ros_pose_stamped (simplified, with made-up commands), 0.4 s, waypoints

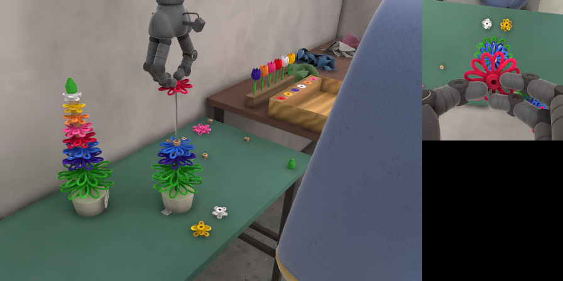R 580 91 364, -1 -1 -100, -26 97 -1, 7, tips 0 -18 159, 15 19 161, -15 4 158. Camera -119 553 674, 67 -56 -49, -63 -78 3
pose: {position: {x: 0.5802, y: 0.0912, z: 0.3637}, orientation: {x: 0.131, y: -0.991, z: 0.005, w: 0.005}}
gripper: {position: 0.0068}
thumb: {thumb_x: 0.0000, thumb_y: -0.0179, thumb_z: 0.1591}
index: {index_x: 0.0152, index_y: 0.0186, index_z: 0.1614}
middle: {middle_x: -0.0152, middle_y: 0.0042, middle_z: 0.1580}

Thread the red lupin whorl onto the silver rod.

pose: {position: {x: 0.5806, y: 0.0903, z: 0.3343}, orientation: {x: 0.147, y: -0.989, z: -0.007, w: -0.014}}
gripper: {position: 0.0000}
thumb: {thumb_x: 0.0000, thumb_y: -0.0133, thumb_z: 0.1562}
index: {index_x: 0.0152, index_y: 0.0091, index_z: 0.1569}
middle: {middle_x: -0.0152, middle_y: 0.0040, middle_z: 0.1580}
